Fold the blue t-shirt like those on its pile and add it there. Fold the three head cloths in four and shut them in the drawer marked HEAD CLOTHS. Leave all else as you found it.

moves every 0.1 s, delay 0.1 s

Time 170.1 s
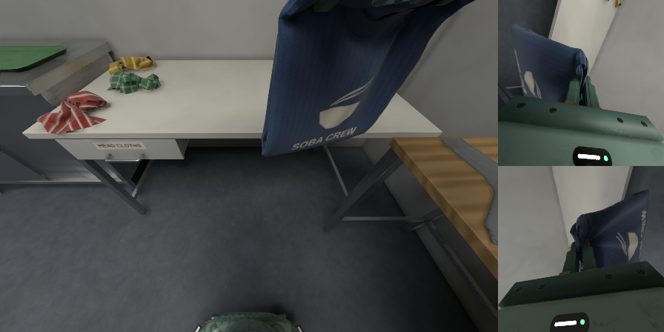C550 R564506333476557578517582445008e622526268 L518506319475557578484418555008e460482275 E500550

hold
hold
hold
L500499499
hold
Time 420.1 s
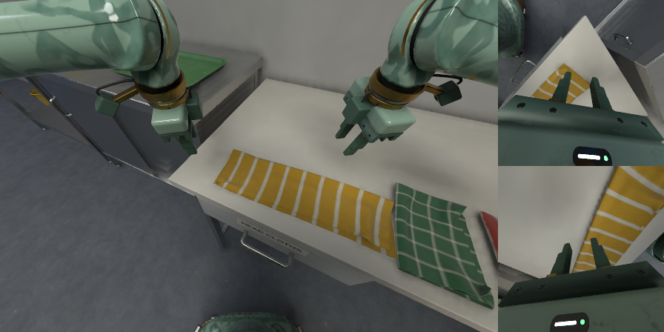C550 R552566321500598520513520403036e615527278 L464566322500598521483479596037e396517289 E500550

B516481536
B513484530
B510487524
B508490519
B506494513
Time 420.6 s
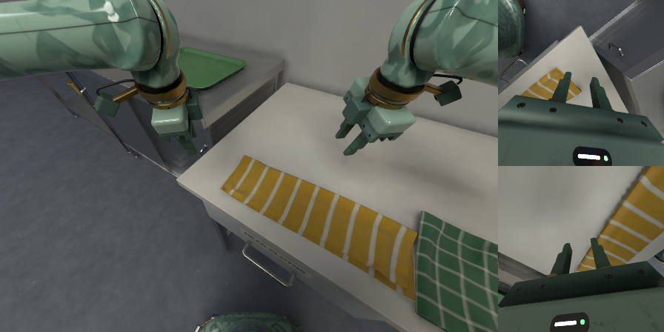C550 R552566321500598520513520403036e615527278 L464566322500598521483479596037e396517289 E500550

hold
hold
hold
hold
hold
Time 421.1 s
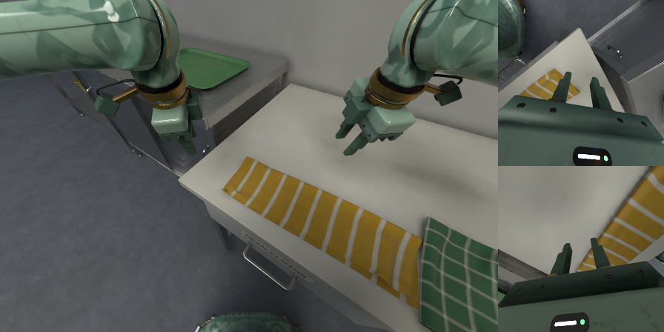C550 R552566321500598520513520403036e615527278 L464566322500598521483479596037e396517289 E500550

hold
hold
R493502501499497500500 L502502498500497499500
R484505503498493500500 L505505497499494498500
R475508505496489501500 L507508496498490497500
R469509506496486501500 L509509495498487496500
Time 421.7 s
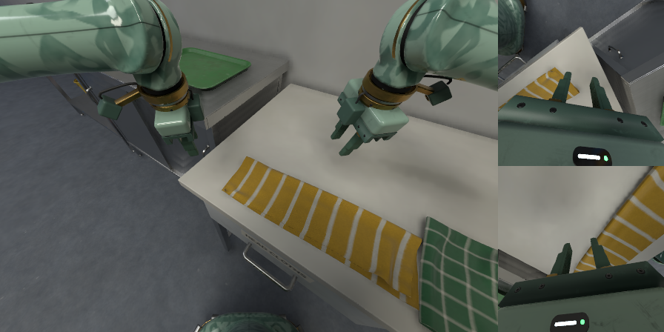C550 R548568322499598518520518404036e611528282 L466568321500598520477481595037e397517290 E500550

R466511506495485501500 L510510494498486496500
R466511507495485501500 L510511494497486496500
R466511507496485501500 L510511495497486496500
R466511506496485501500 L511511495498486496500
R466510506495485501500 L510511494498486495500
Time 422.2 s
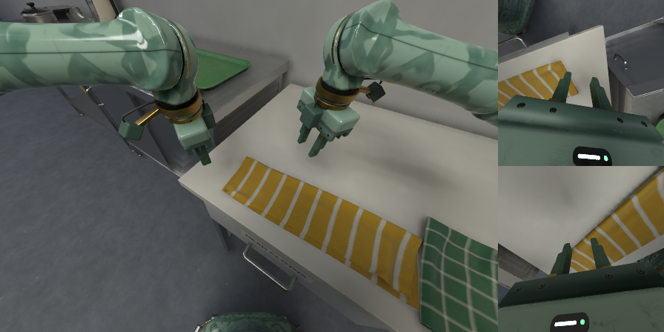C550 R530574326494600507546509411036e596532294 L471574318503599516452488587037e400518292 E500550

R466510507495485501500 L510511494498486495500
R466511507496484501500 L510510494498486496500
R467511507496484501500 L511510494498486496500
R467510507496485501500 L511510495498486495500
R466510507496485501500 L510511495498486495500
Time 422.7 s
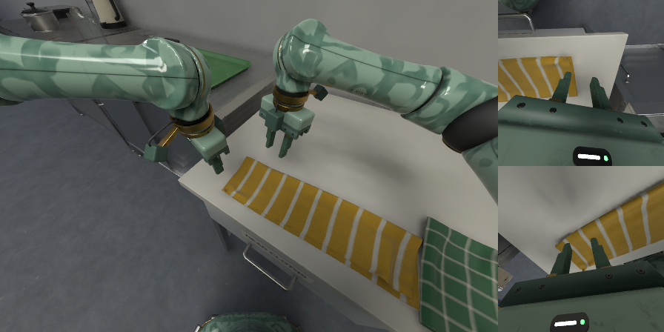C550 R512580330493600495569502428036e577538301 L477580316507599513430495571037e403519294 E500550

R466511506496485501500 L510511494498486496500
R468510506496485501500 L510510494497487496500
R475508506497488501500 L509508496498489496500
R482506504498492501500 L506506497499492497500
R491503502499496501500
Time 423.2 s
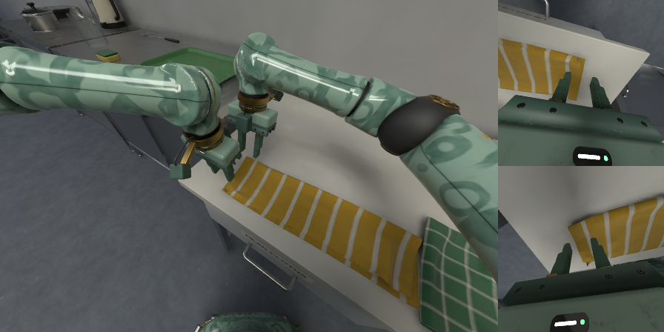C550 R496585334494599485585497447036e559542304 L482585313511599511415504553037e406521295 E500550

R497500500 L501500499500499500500
R499499500501500500500
R500499500
hold
hold
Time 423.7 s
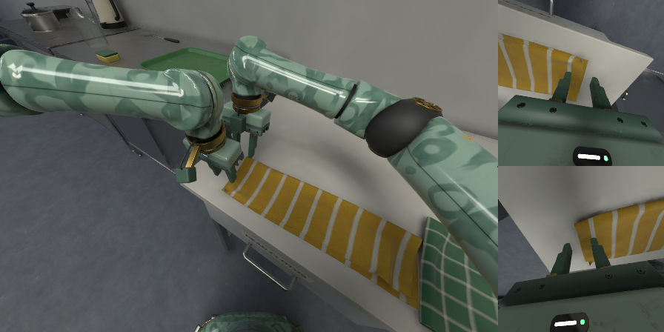C550 R494586334494599485586498449036e558542304 L482586313511599511414504551037e406521295 E500550

R500503498 L500503499
R500508497 L501508498500500499500
R499514496499500501500 L501514498501500499500
R499517495 L501518498501500499500
R499515496 L501515498501500499500
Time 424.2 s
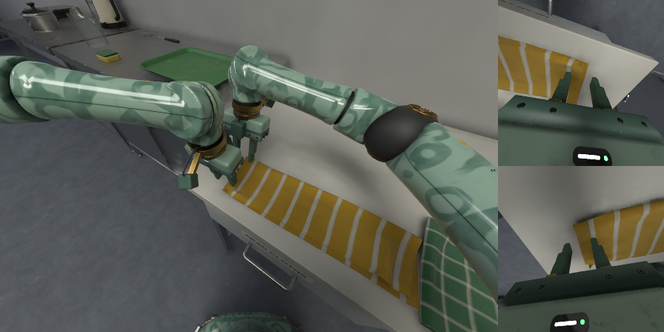C550 R494591333493599484586498449036e559546303 L483591313512599512414505551037e406525296 E500550

R500511497 L501511498
R500506498
hold
L500500499
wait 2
R500504499 L500504500
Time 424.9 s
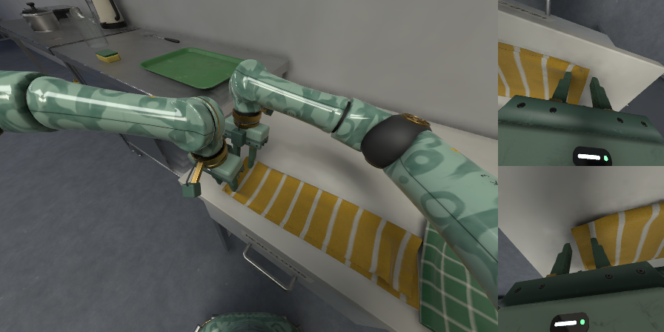C550 R494595332493599484586498449036e559548303 L483594312513598512414505551037e406527297 E500550

R500508499 L500508500
R499509499 L500508500
R500506499 L500506500
R500504498 L501504499
R500503499 L501503499
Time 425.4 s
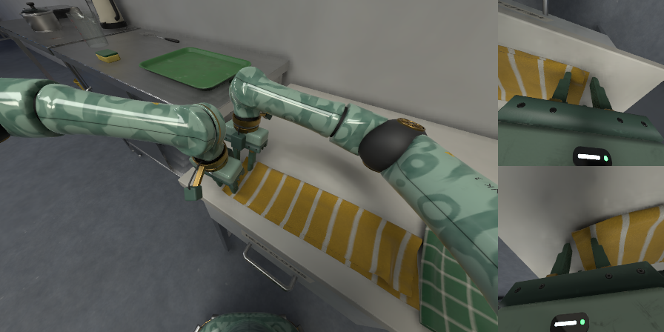C550 R494598332493599484586498449036e559551303 L483598313513598512414505551036e406530297 E500550

R500504499
R500503499 L500502500
hold
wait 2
R500502499499500501493 L500503500500500500493
L500502500
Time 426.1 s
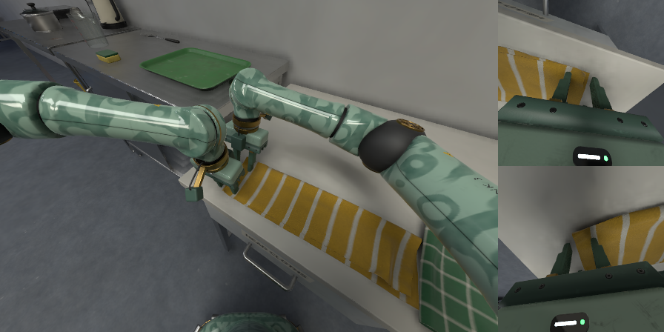C550 R494598332493599484586498449036e559551303 L483598313514598512414506551030e406530297 E500550

L499502500500500501493
R500502500500500500493
L499502500501500500493
R500502500500500500493
L500503500500500500493
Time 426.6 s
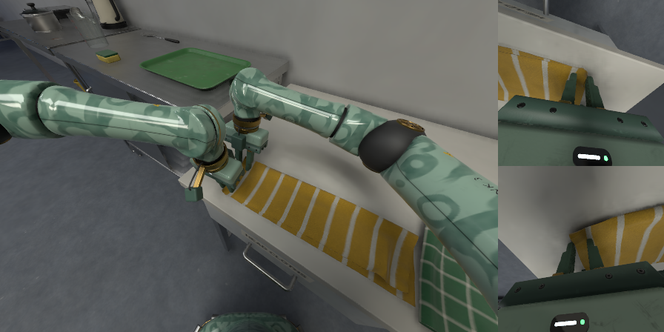C550 R494598332493598484586498449016e559551303 L483598313514598513414506551018e405530297 E500550

R500503500500500500493
L499502500500500501496
R500503500500500500496
L499503500500500501497
R500502500500500500497
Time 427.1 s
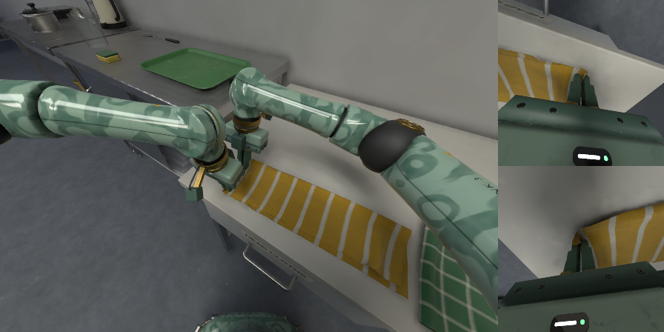C550 R494598332493598484586498449005e559551303 L483598313513598512414505551002e406530297 E500550

L500502500500500500500
R500503500
hold
L499503500500500500504
R500502500500500500504
hold
R500503500
L499502500
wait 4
R499497501 L498496501500500501500
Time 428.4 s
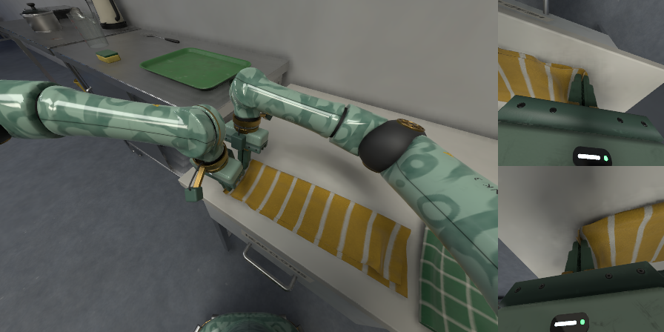C550 R494598332493598484586498449003e559551303 L483598313514598513414505551002e405530297 E500550

R498489501501499501500 L497489501500500502500
R497479501502499502500 L497479501501500503500
R499472500502500502500 L499472500502500504500
R502470499502500503500 L501470499502500504500
R505471497502500503500 L504471497502500503500
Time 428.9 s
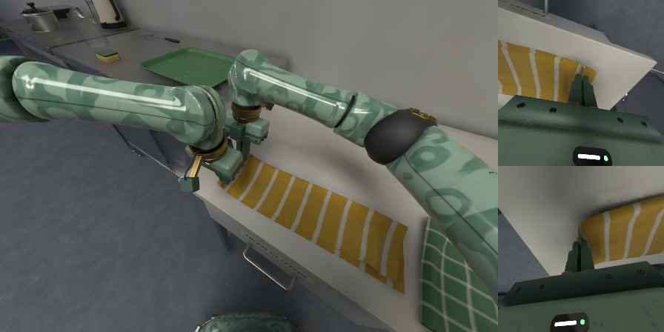C550 R493587332490599487586502450003e560544304 L482587313509599515414500551002e407520296 E500550

R509472494501500503500 L509472494502499503500
R512473492501501503500 L512473492502499503500
R514475491502501503500 L514475491502500503500
R515476490502500503500 L515476490502500503500
R516478489501500503500 L516478489502500504500
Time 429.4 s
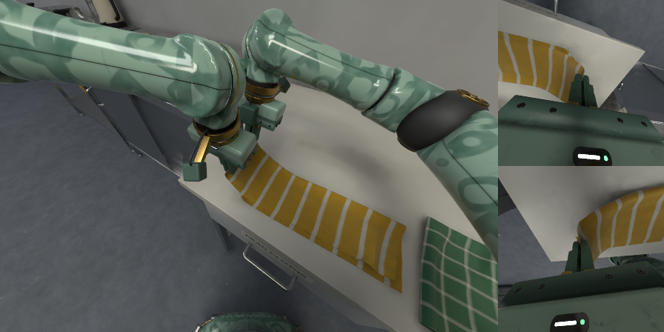C550 R499573328484598491586509449003e571537303 L488573309503598519414493550002e416507294 E500550

R517479488501501503500 L517479488502501504500
R519481487502501503500 L519481488502501503500
R520483487502501503500 L519483488502500503500
R517487489501501502500 L516487489502500503500
R512491492 L512491492
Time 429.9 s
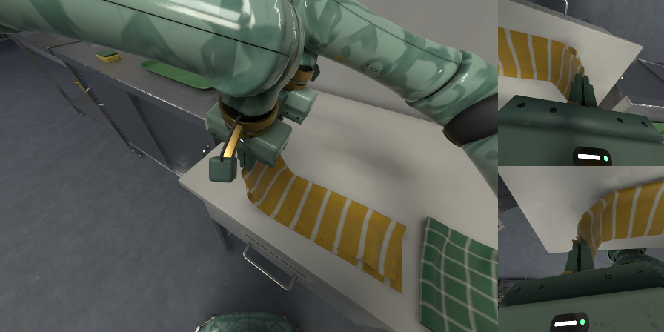C550 R509564322478597495584516448003e584533299 L498564303497597522415486550002e428497292 E500550

R506495496500500501500 L506496496
L502499498
R500500499
hold
hold
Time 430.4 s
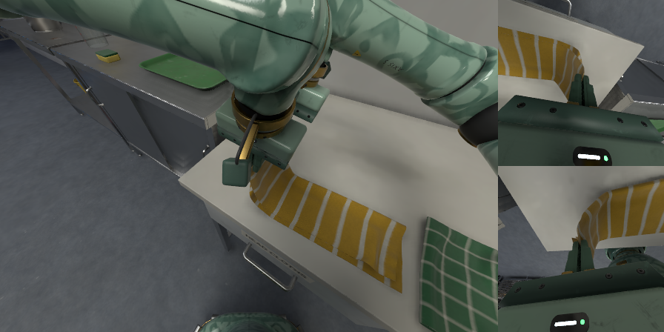C550 R511563321477597495584516448003e586533298 L499563302497597522415486550002e431496291 E500550

hold
R500500500
L500499500501500501500
hold
B498496500
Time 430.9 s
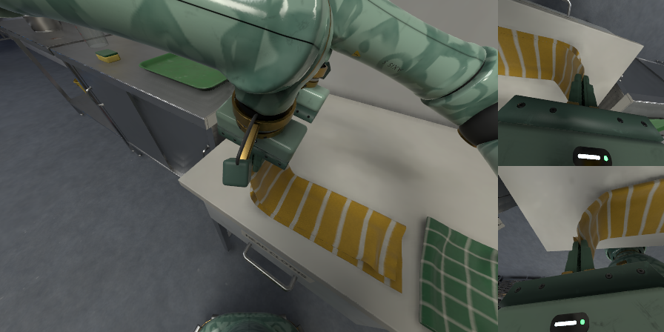C550 R511563321477597495584516448003e586533298 L499563302496597523415485550002e431495291 E500550

B493489500
B487481500
B482473500
B478466500
B475461501
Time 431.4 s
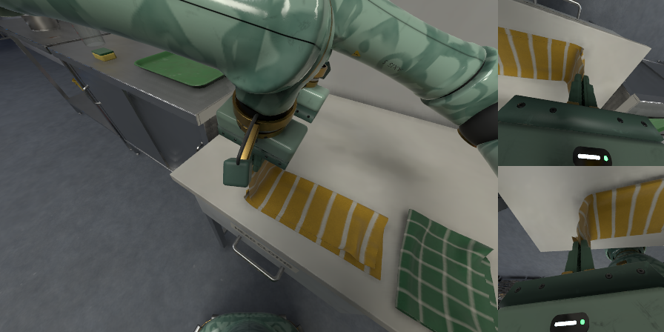C550 R511563321478597495584516448003e586533298 L500563302496597523415485550002e431495291 E500550

B473458501
B472457500
B473457500
B475460500
B477465500
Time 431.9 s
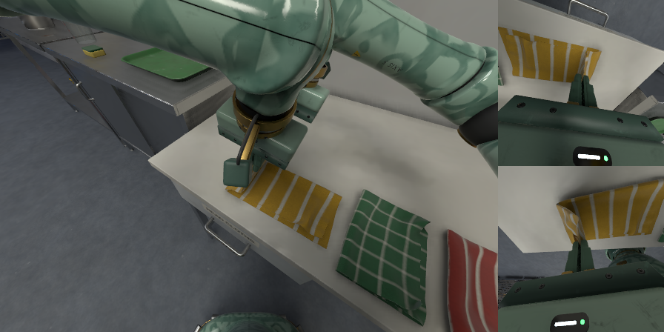C550 R511563321477597495584517448003e586533298 L499563302496597523415484550002e431495291 E500550

B482472500
B487480500
B493489500
hold
L498500500
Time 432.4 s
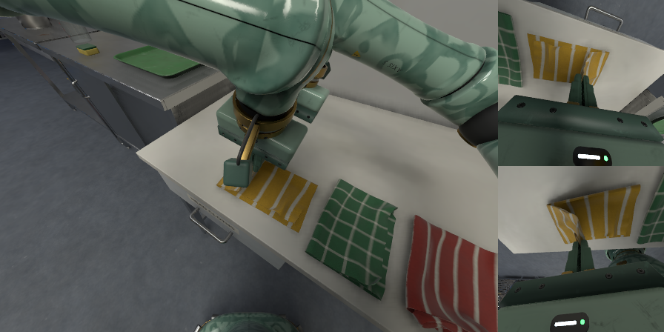C550 R511563321477597495584517448003e586533298 L499563302496597523415484550002e431495291 E500550

hold
hold
hold
hold
hold
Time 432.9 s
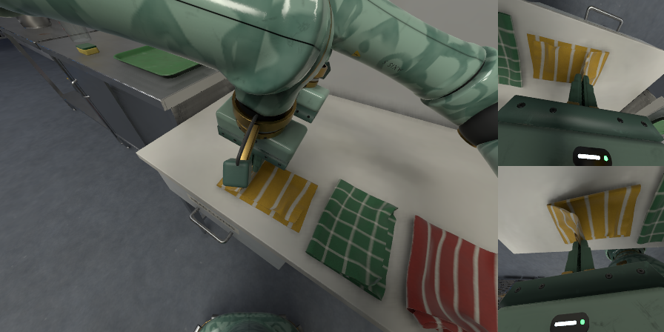C550 R511563321477597495584516448003e586533298 L499563302496597523415485550002e431495291 E500550

hold
hold
R505503497501500501500 L505503497501500501500
R510507493501501502500 L510507494502501502500
R517511490502502504500 L516512490502501504500
R521515488503502505500 L519516488503501504500
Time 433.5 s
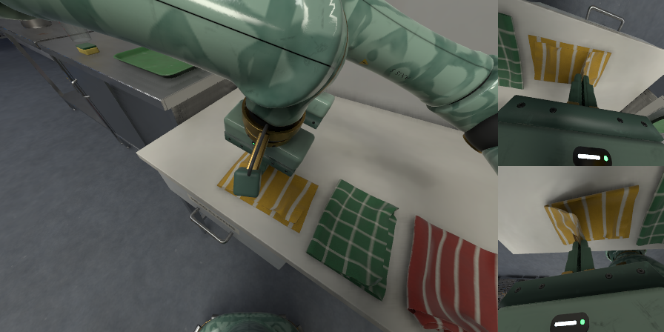C550 R515566319474597497582520447003e592536296 L503566300493597525416481551002e437495291 E500550

R522519487503502505500 L521519488503501505500
R521520488502502505500 L521519488503501505500
R520521488502502504500 L519521488503501504500
R520521488502502504500 L518522488504501504500
R518522488502501504500 L517523489503501504500
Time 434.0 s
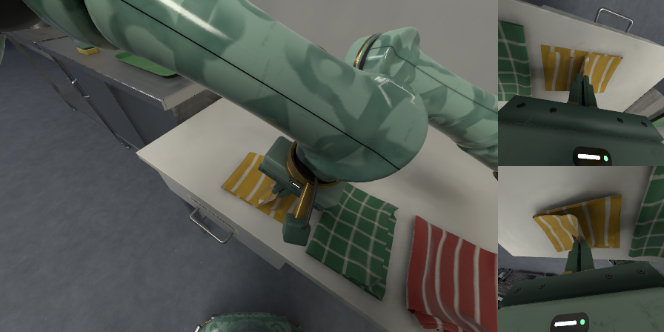C550 R526577312466594503578530445003e608548285 L514577294485594531419470550002e457497289 E500550

R518524489502501504500 L518523489502501503500
R517525490502501503500 L516525489502501503500
R515524490502501503500 L514524490502501503500
R512521492501501503500 L512520493502500502500e521516498
R508515494501501502500 L508515495501500501500e513517502
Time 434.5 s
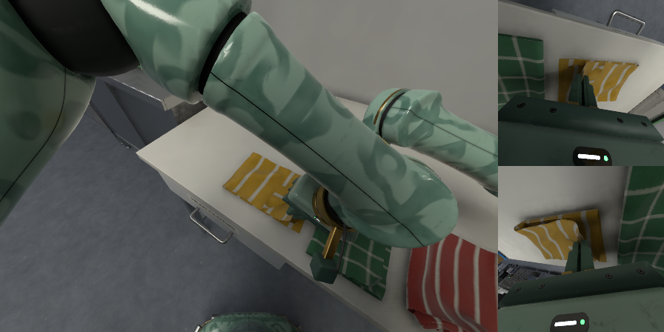C550 R534590307460592506575536445003e618558272 L522590290479592534421464550002e472505287 E500550

R504508497 L504508497501500501500e507512502
Le503504500
hold
hold
hold
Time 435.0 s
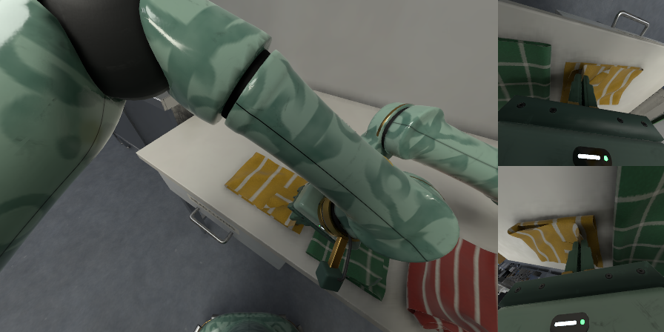C550 R535592307460591507575537445003e619558269 L523592289479591535422463549002e474507287 E500550

R501501499 L501501498
R502503498 L502503497500501500500
R503503497 L503503497e500508504
R503503497 L502503497e498512507
hold
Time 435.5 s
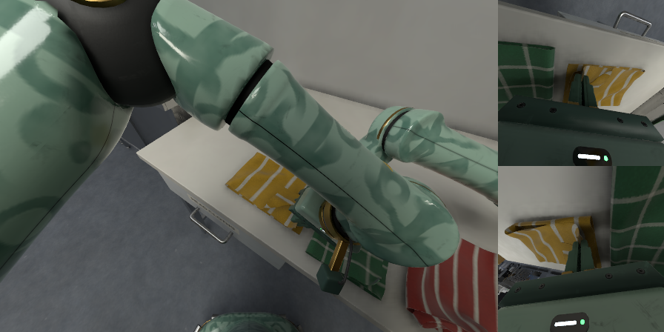C550 R536593306460591507575537445003e620559268 L524593288479591535422463550002e474511288 E500550

hold
R500499499
L500499499
R500500500500500501517 L500499499500500500518
hold
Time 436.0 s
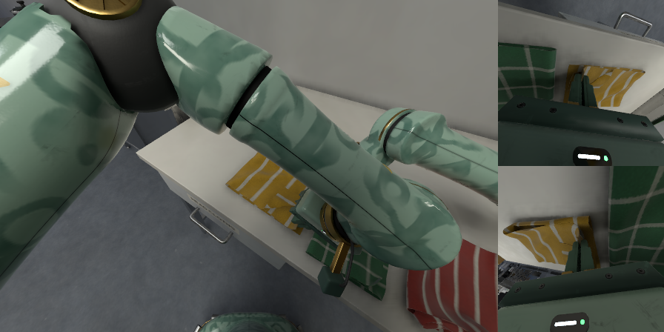C550 R537593306459591507574537445019e620559267 L524593287479591535422463550007e475511288 E500550

L500500500
hold
hold
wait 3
R503499497500500499500 L503499497e499506503
R506499494499500498500 L507499495499500499500e501514505
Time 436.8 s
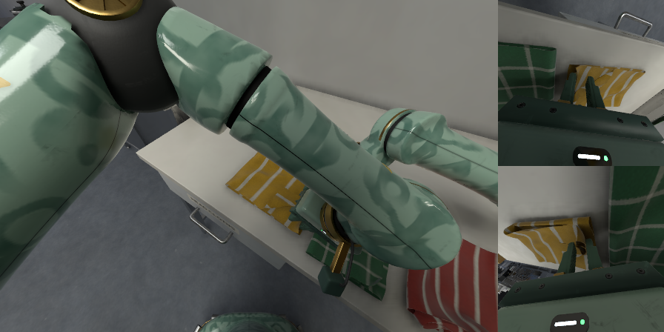C550 R537593306459591507574538445020e621559267 L524593287479591535422463550020e475512289 E500550

R510496492498500496500 L510496493497500496500e499511505
R511492492497500494500 L511492492497500495500e496502503
R508487494497500494500 L508487494497500495500
R504484496497499495500 L504484496497500495500
R502485498497499497500 L502486498497501496500
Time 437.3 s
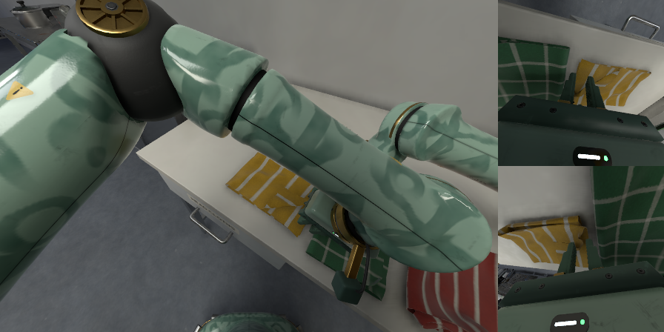C550 R541589302467594503577529443020e621553268 L529589284486594531420471552020e472513291 E500550

R500489499498500498500 L500490500
R500494500 L500494499
hold
hold
R500500499 L500500500
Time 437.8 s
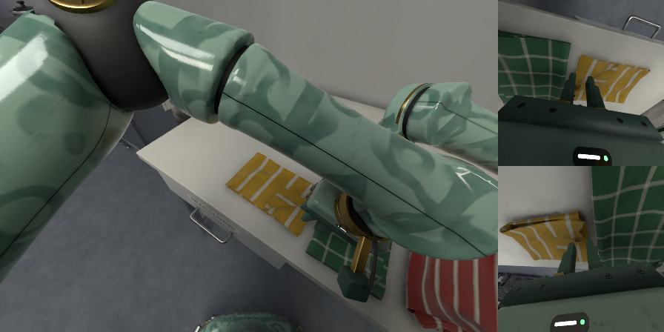C550 R542586302469595501578526443020e621551270 L529586284488595529419474553020e471512291 E500550

R500498499 L499499500500500499500
R501492502500499498500 L494493501498500498500
R501485505499499496500 L488486504497500497500
R501477508498499494500 L480478507495500496500
R502473510497500492500 L472474508494500495500
R501480511498501492500 L465477509494502496500e451496512
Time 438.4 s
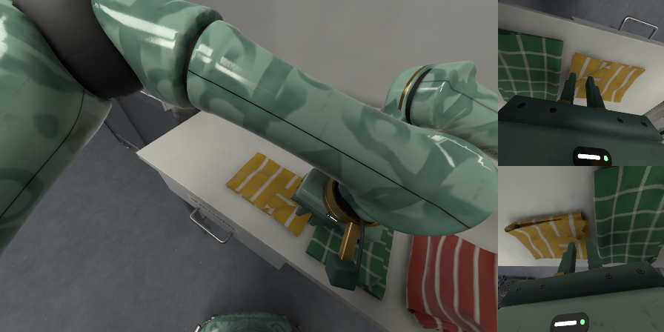C550 R542578305475597499580520443020e617544276 L523579286493597524418481554020e457508295 E500550

R499489510499503494500 L461483510496505498500e450500510
R499496508499505496500 L458488511498508501500e451502507
R499497507500506497500 L457489511499509502500
R498498507501506497500 L457491511499509502500
R497498507501506498500 L457492512499509502500
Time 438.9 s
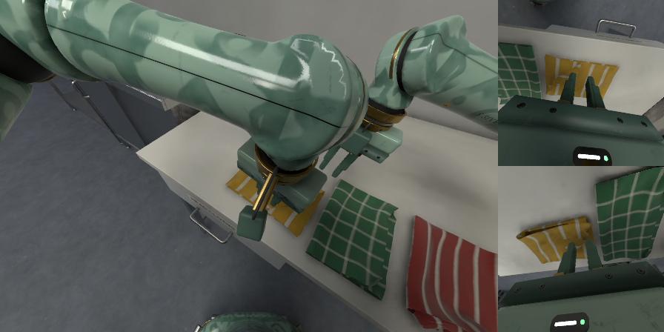C550 R542574310484599498577511437020e613539281 L502571292498598519425486565020e430509298 E500550

R497499507501506498500 L456493511499509502500
R498499506501506498500 L456493511500509502500e452512493
R497499505501506498500 L455494511500509502500e453512489
R497499505500506497500 L455496511499509502500e454511485
R497499505501506497500 L456496511499508502500e456513483
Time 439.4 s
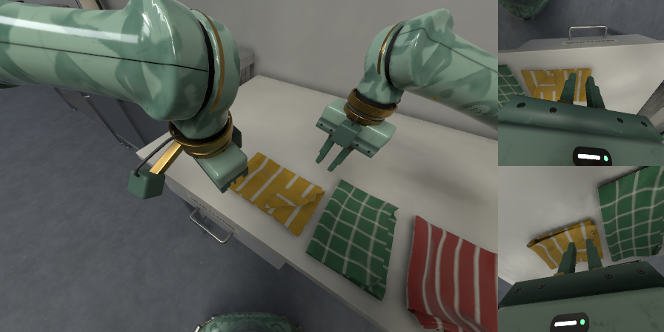C550 R541574313488599501570509429020e610537284 L478567298499598518437485577020e404515293 E500550

R496499504501506498500 L456497511500508502500
R496499503501505498500 L456497511500508502500
R496499503500505498500 L455497511499508502500
R496499502500505498500 L455498511499508502500
R495500502501505498500 L457499511500507502500
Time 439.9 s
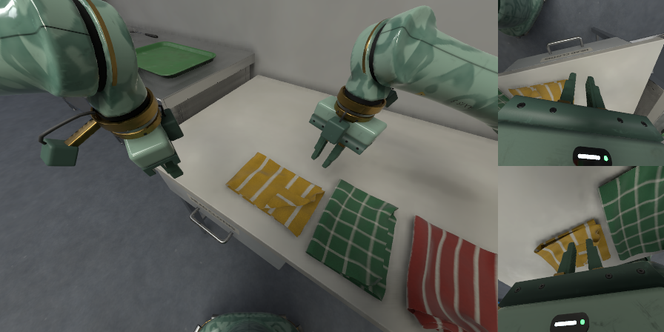C550 R539573316492600503562507422020e607535286 L455566304500598517450485585020e383523280 E500550

R496499501501504499500 L464499509500506501500
R498499500500503499500 L474500506500504501500
R499500500 L487500503500502501500
hold
hold
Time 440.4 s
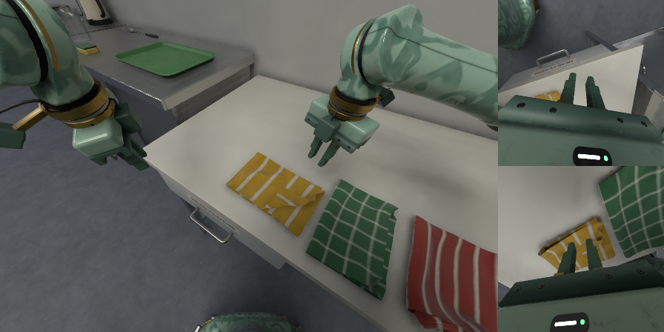C550 R537573316495600504558506419020e605534287 L441566308501599517457485589020e375527273 E500550

L500499499
R500499499500500500493 L500499499500501500510
R500499498500503500500 L505500501499503500500
R499499497500506500495 L511500504499507500500
R498500497500510500500 L518500506498512500500
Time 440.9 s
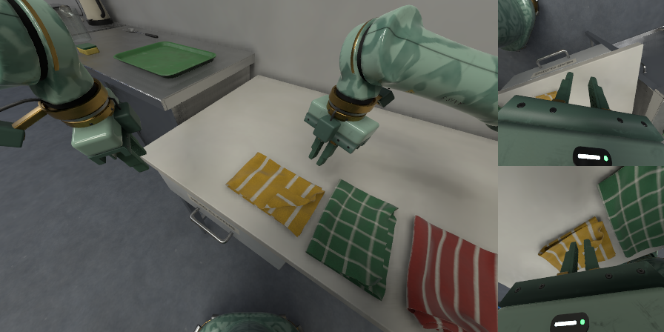C550 R537573316495600504556506417005e606533287 L443566308501599516460485590030e377527275 E500550

R498500496500513501500 L523500507498515500500
R498500496500514501500 L524501508498516500500
R497500495500515500500 L524501508498516499500
R496501495499515500500 L524502508497516499500
R496501495499514501504 L524502508497516499500e519510518
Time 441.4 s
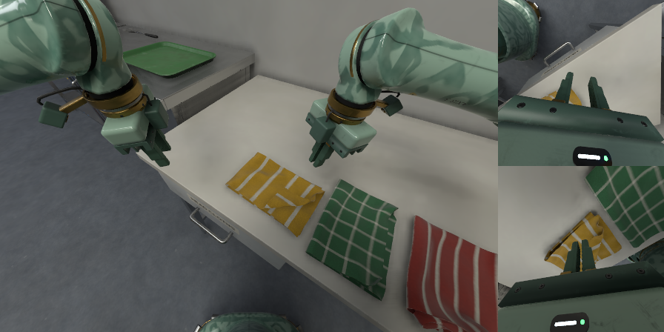C550 R536574314495600505533506406005e605530287 L455566313505599511487490599030e387528285 E500550

R497501496500514501504 L524502507498517499500
R497501496500514500497 L523503507498517500500
R496501496499514500500 L522503507498516500500
R496502496499515501500 L522503506498516499500
R497503496500515501500 L521503506498516499500
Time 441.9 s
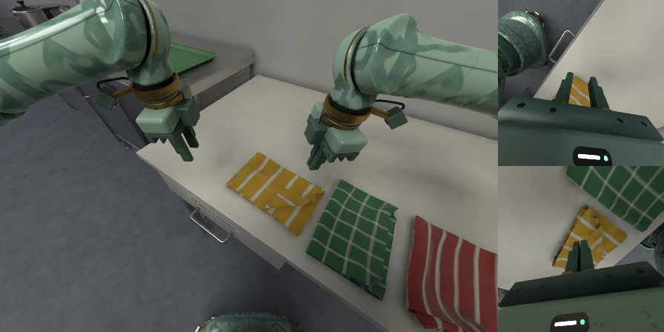C550 R534575312495600505507505400002e605528287 L467568317508600504517495598030e398533293 E500550

R497502497500514500500e497500502 L521504506498516500500
R496502497499514500500 L521504506498516500500
R495503497499514501500 L521504506498516499500
R495503497500514501500 L521505506497517499500
R496502497500514500500 L520505506497517500500
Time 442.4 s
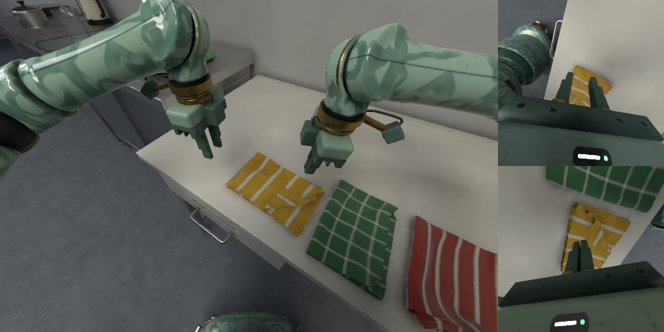C550 R532577311496600505480504402002e603527288 L478570320508600496546499589030e410536299 E500550

R496503496500514500500 L520505505498516500500
R496503497500515501500 L519505505499515499500
R495503497500515501500 L519506505499514499500e523512505
R495504498499516501500 L519507506500511499500e523513505
R495506498499516501500 L519510506501509500500
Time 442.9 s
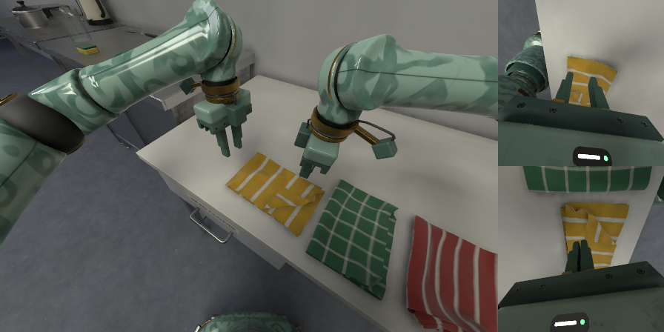C550 R529579309496600506454504411002e601525289 L489574324507599490570503572030e423541303 E500550

R495508498500516501500 L519512505501509500500
R494509498500516501500 L518513505501509499500
R494510498500517501500 L518514505501508499500
R494511498500517501500 L517517505501508500500
R494512498500516501500 L518518505502509500500
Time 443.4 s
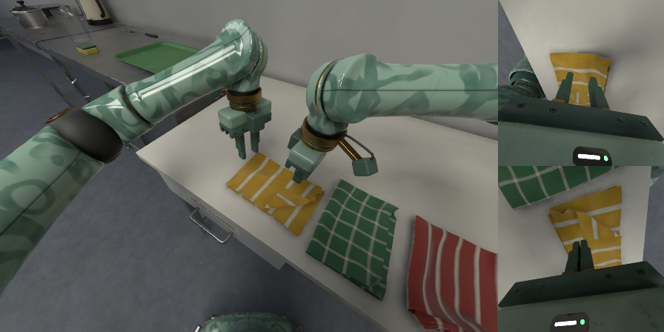C550 R526583309496600507429502430002e599525291 L499581327506599490580502560030e435548303 E500550

R494513499500516501500 L517518504502509499500
R494512499500516502500 L516518504501508499500
R495510499500513501500 L513515503501507499500
R496507499500509501500 L510511502501505500500
R497504499500505501500 L505506501
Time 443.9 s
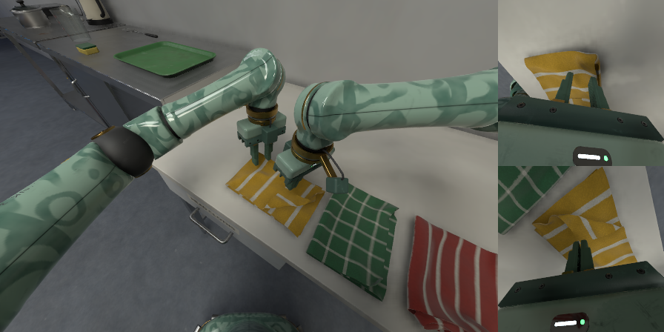C550 R523590308496600507413501451002e596526293 L507590329505599490588500547030e444555302 E500550

R499501499
hold
hold
L500503499
L500509499
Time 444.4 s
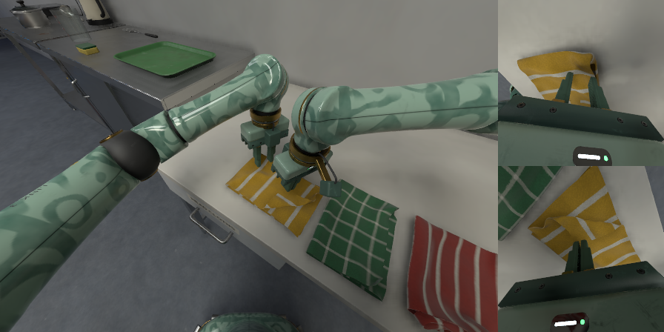C550 R523590308496600507411500454002e596526293 L508591330504599491589500546030e444555302 E500550

L500512499
L500510499
L500507499
L500505499
L500503500
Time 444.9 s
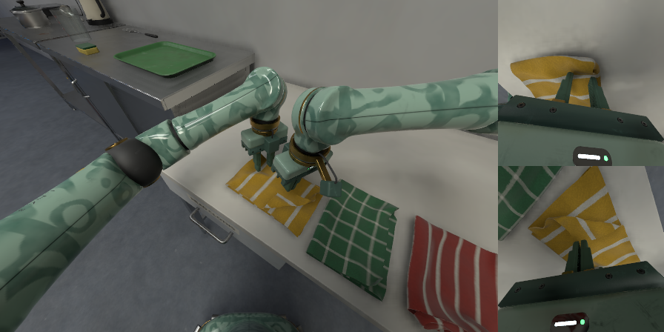C550 R523590308496600507411500454002e596526293 L508597330504599491589500546030e444559301 E500550

hold
hold
L499500499
hold
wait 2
R500504498
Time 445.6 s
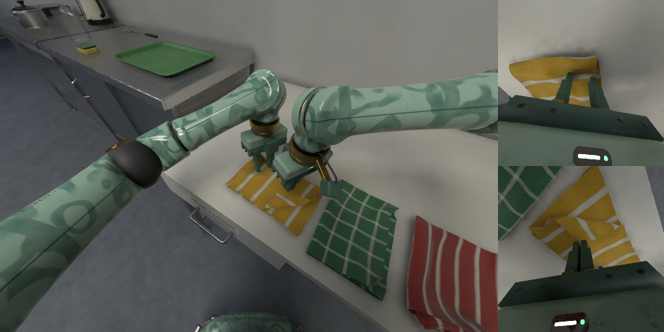C550 R523590308496600507411500454002e596526293 L508597330504599491589500546030e444559301 E500550

R499509496 L500501500
R499512494501500499500
R499511494 L500500499
R500507497 L500500499
R500502499
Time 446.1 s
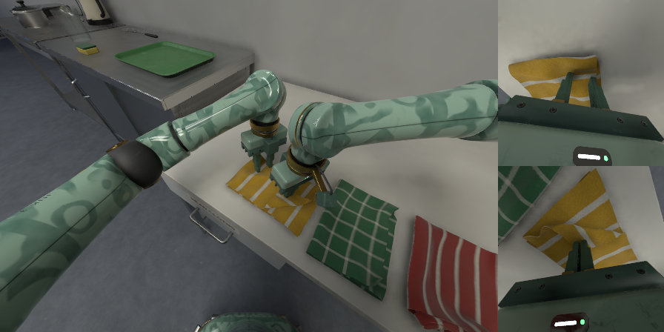C550 R523596306497600508411501454002e595529294 L508597330504599491589500546030e444560300 E500550

hold
L500501499
hold
R500501500
R500503500
hold
R500500498
